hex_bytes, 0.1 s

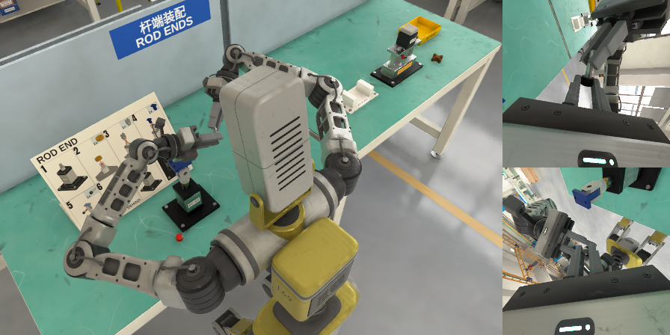R -122 786 825, -28 51 -82, 43 82 37, 11. L -115 800 784, 81 32 50, 46 -87 -19, 20. Base. Camera 1100, -2 76 65, 100 2 0

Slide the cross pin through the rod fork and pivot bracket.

800800800800800800AD1800800800800800800FFF800800800
